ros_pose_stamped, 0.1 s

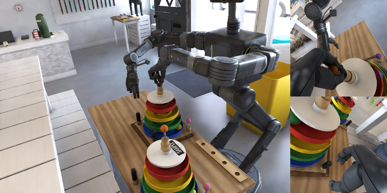R 480 -274 203, 0 0 -100, 40 92 0, 49, tips 15 15 124, 23 79 125, 6 79 125, -10 41 66, -21 39 60. L 398 -109 319, 0 0 -100, -25 97 0, 0, tips 15 -38 124, 24 -51 126, 6 -51 125, -10 -40 60, -21 -40 54. Base. Camera 890 879 845, -33 -81 -48, -90 42 -10
right_pose: {position: {x: 0.4797, y: -0.2735, z: 0.2030}, orientation: {x: 0.205, y: 0.979, z: 0.001, w: 0.001}}
right_gripper: {position: 0.0494}
right_thumb: {thumb_x: 0.0151, thumb_y: 0.0146, thumb_z: 0.1244}
right_index: {index_x: 0.0234, index_y: 0.0787, index_z: 0.1255}
right_middle: {middle_x: 0.0060, middle_y: 0.0792, middle_z: 0.1253}
right_ring: {ring_x: -0.0099, ring_y: 0.0407, ring_z: 0.0660}
right_little: {little_x: -0.0210, little_y: 0.0387, little_z: 0.0595}
left_pose: {position: {x: 0.3983, y: -0.1092, z: 0.3186}, orientation: {x: -0.127, y: 0.992, z: 0.001, w: 0.000}}
left_gripper: {position: 0.0000}
left_thumb: {thumb_x: 0.0148, thumb_y: -0.0385, thumb_z: 0.1240}
left_index: {index_x: 0.0243, index_y: -0.0508, index_z: 0.1257}
left_middle: {middle_x: 0.0060, middle_y: -0.0506, middle_z: 0.1246}
left_ring: {ring_x: -0.0097, ring_y: -0.0399, ring_z: 0.0596}
left_little: {little_x: -0.0211, little_y: -0.0396, little_z: 0.0545}
base: {forward: 0.0000, left: 0.0000, turn_left: 0.000}

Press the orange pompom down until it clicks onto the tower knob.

right_pose: {position: {x: 0.4797, y: -0.2737, z: 0.2028}, orientation: {x: 0.205, y: 0.979, z: 0.001, w: 0.001}}
right_gripper: {position: 0.0493}
right_thumb: {thumb_x: 0.0152, thumb_y: 0.0146, thumb_z: 0.1243}
right_index: {index_x: 0.0234, index_y: 0.0782, index_z: 0.1254}
right_middle: {middle_x: 0.0060, middle_y: 0.0796, middle_z: 0.1252}
right_ring: {ring_x: -0.0101, ring_y: 0.0404, ring_z: 0.0662}
right_little: {little_x: -0.0214, little_y: 0.0387, little_z: 0.0597}
left_pose: {position: {x: 0.3975, y: -0.1089, z: 0.3113}, orientation: {x: -0.127, y: 0.992, z: 0.001, w: 0.000}}
left_thumb: {thumb_x: 0.0156, thumb_y: -0.0476, thumb_z: 0.1213}
left_index: {index_x: 0.0229, index_y: -0.0464, index_z: 0.1242}
left_middle: {middle_x: 0.0060, middle_y: -0.0485, middle_z: 0.1236}
left_ring: {ring_x: -0.0097, ring_y: -0.0404, ring_z: 0.0579}
left_little: {little_x: -0.0211, little_y: -0.0406, little_z: 0.0525}
base: {forward: -0.0001, left: 0.0001, turn_left: 0.000}
